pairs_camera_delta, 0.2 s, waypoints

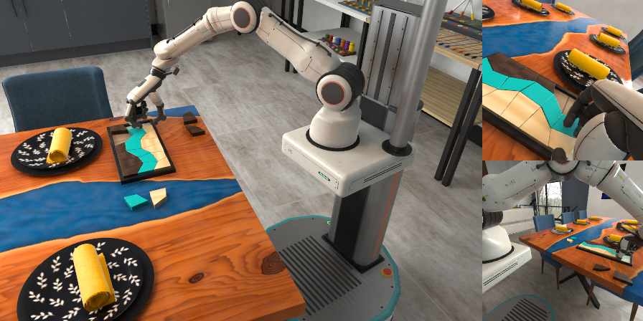R -357 -130 1526, 11 92 38, -88 27 -39, 23, tips 24 35 155, 24 98 157, 9 62 105, -14 58 91, -30 55 84. Base. Camera 798, 0 -82 -57

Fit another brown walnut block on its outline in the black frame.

position x=+13 y=-7 z=-4 rotation rx=-0.1 ry=+0.1 rz=-0.1 grip=+1 thumb thumb_x=+0 thumb_y=+0 thumb_z=+0 index index_x=+0 index_y=+0 index_z=+0 middle middle_x=+0 middle_y=+0 middle_z=+0 ring ring_x=+0 ring_y=+0 ring_z=+2 little little_x=+1 little_y=+0 little_z=+1 | base forward=+0 left=+0 turn_left=+0.0
